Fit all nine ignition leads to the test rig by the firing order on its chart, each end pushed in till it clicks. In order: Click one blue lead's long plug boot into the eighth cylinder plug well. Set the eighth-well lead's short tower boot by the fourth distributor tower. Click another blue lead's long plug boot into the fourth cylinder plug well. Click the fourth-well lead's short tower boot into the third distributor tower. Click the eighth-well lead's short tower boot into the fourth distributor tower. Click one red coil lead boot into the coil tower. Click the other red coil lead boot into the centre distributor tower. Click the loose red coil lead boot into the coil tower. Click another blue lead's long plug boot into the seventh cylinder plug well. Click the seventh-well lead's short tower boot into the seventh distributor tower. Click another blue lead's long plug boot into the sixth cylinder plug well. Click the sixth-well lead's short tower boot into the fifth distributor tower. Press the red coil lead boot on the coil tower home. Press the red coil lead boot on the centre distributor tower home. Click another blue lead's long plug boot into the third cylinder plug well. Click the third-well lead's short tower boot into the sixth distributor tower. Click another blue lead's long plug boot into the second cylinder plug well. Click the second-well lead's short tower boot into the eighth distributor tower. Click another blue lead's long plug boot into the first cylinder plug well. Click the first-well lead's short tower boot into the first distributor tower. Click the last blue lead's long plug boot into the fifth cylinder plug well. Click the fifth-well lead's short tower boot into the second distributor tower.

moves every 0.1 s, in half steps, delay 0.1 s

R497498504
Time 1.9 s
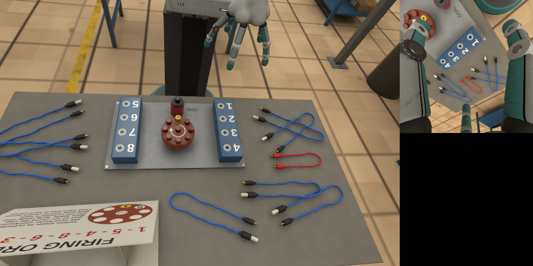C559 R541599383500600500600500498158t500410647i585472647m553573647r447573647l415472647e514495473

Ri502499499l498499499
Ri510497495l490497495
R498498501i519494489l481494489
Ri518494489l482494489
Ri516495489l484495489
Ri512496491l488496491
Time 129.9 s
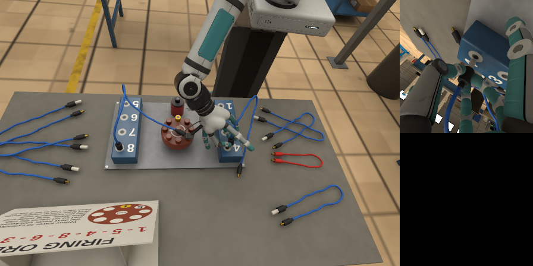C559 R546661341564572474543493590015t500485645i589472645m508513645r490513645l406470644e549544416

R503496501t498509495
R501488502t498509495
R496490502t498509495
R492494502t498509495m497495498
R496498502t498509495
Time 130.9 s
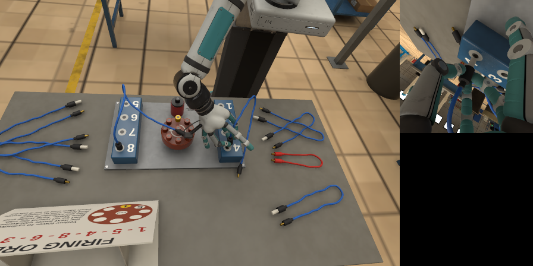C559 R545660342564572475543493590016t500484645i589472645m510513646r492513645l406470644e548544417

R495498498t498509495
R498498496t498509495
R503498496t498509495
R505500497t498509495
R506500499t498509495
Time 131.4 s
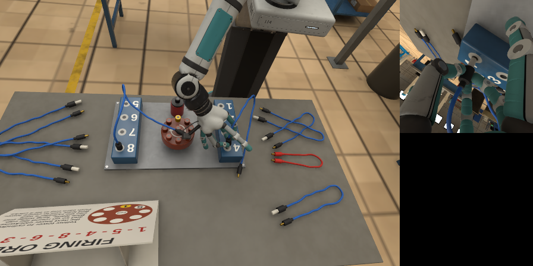C559 R545660341564572475543493590016t500484645i589472645m510513646r492513645l406470644e548545416

R507500501t499509495r505489494
R507500505t499509495
R504500509t499509495
R502500508t499509495
R499502507t499509495m496496497
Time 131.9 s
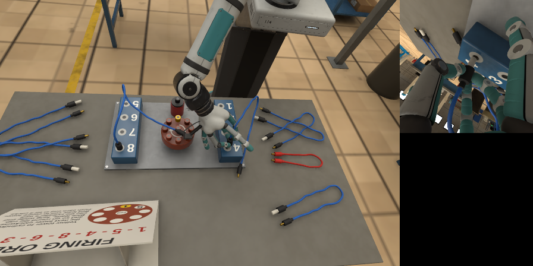C559 R546661341564572474543493590016t500484645i589472645m510512646r492514646l406470644e549544417

R496502506t499509495r504488493
R497502504t499509496
R500504500t499509496
R504504498t499509495
Rt499509495
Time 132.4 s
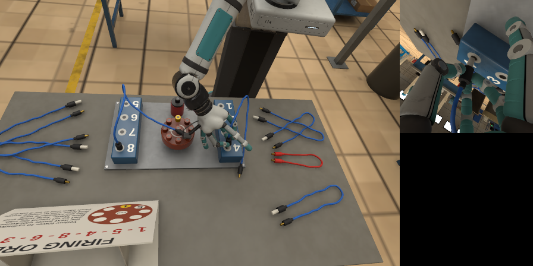C559 R545661341564572474543493590015t500484646i589472645m509513646r491513645l406470644e548545417

Rt499509495
R504504503t499509496
Rt499509496
Rt499509495r505490494
Rt499510495m498496498
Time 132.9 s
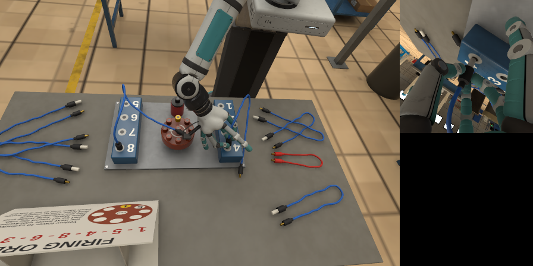C559 R545661341564572474543493590015t500484646i589472645m509512645r491512645l406470644e548545416

Rt499510495
R504498503t499509495
R501492502t499509495
R495492504t499510495
R491494504t499510495
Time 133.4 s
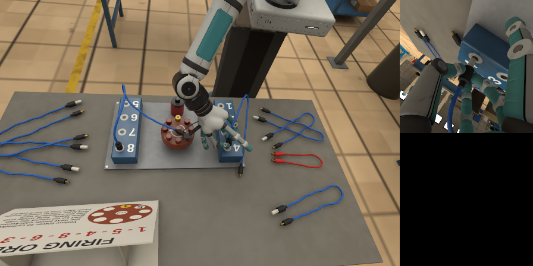C559 R545660341564572475543493590015t500484646i589472645m509512645r491513645l406470644e548545417

R493498504t499510495
R499504503t499510495
R501506502t499510495
R501506502t499510495
R501506502t499510495
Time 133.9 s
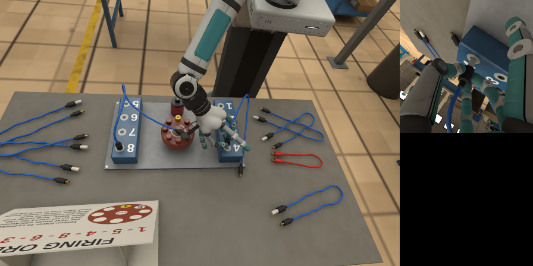C559 R544661341564572475543493590015t500484646i589472645m509512645r491513645l406470644e547546417

R501506502t499510495
Rt499510494
Rt499510495
Rt499510495
Rt499510495
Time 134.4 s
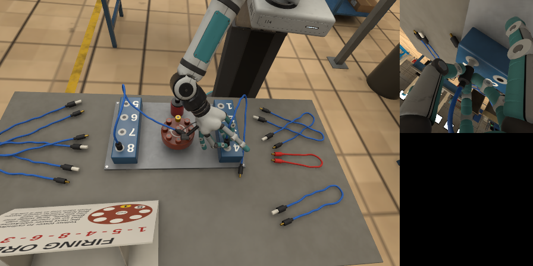C559 R543662341564572475543493590015t500484646i589472645m509513645r491513645l406470644e547546416

Rt499510495
Rt499510495
Rt499510495
Rt498513492i501499499m496494496r505487492l499500499
R505500502504500507500t498521486i503499498m491487491r510481487
R506498499508500516500t498525482i502499499m488484488r512478483
R508498498510500520500t498525482i500499500m488483488l502500501
R510498497511500519500t498525482i499500501l503501501
